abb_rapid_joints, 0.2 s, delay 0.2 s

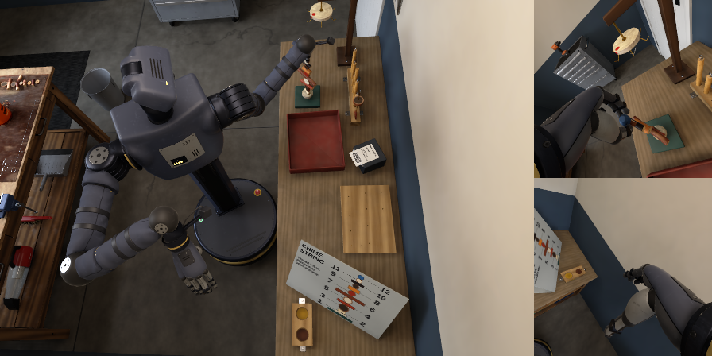R joints 93 31 -67 116 -115 105 -104, 497 -74 1362, 0 0 -100, 100 0 0, 96, tips 15 -12 123, 21 106 124, 4 106 125, -13 107 122, -28 104 102. L joints -27 12 112 102 -8 -100 50, -227 632 1095, 0 0 -100, 95 -32 0, 19, tips 15 -29 124, 23 -64 125, 7 -63 125, -10 -41 66, -21 -39 59. Torso joints 923. Camera 783 125 2424, -39 7 -92, 43 90 -12
T_ROB_R: MoveAbsJ [92.7,30.7,-67.3,115.8,-115.3,105.0,-104.2], vmax, fine, tool0;
T_ROB_R: g_MoveTo 96.0;
T_ROB_R: Set_thumb [14.9,-12.0,123.1];
T_ROB_R: Set_index [21.1,105.6,124.2];
T_ROB_R: Set_middle [3.9,106.2,125.3];
T_ROB_R: Set_ring [-12.5,106.7,121.6];
T_ROB_R: Set_little [-28.1,104.4,102.2];
T_ROB_L: MoveAbsJ [-27.4,12.4,111.5,102.2,-7.7,-100.1,50.2], vmax, fine, tool0;
T_ROB_L: g_MoveTo 19.2;
T_ROB_L: Set_thumb [15.1,-29.3,124.2];
T_ROB_L: Set_index [23.3,-63.7,125.1];
T_ROB_L: Set_middle [6.6,-63.3,124.8];
T_ROB_L: Set_ring [-10.0,-40.5,65.7];
T_ROB_L: Set_little [-21.3,-38.6,59.1];
Set_torso [923.1];

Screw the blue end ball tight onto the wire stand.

T_ROB_R: MoveAbsJ [92.8,30.7,-67.3,115.9,-115.2,105.1,-104.1], vmax, fine, tool0;
T_ROB_L: MoveAbsJ [-28.0,11.6,111.9,102.6,-5.1,-98.8,47.2], vmax, fine, tool0;
T_ROB_L: g_MoveTo 0.4;
T_ROB_L: Set_thumb [16.1,-40.5,120.8];
T_ROB_L: Set_index [22.7,-59.7,123.4];
T_ROB_L: Set_middle [6.3,-58.9,122.9];
T_ROB_L: Set_ring [-9.9,-40.5,62.7];
T_ROB_L: Set_little [-20.3,-39.3,55.9];
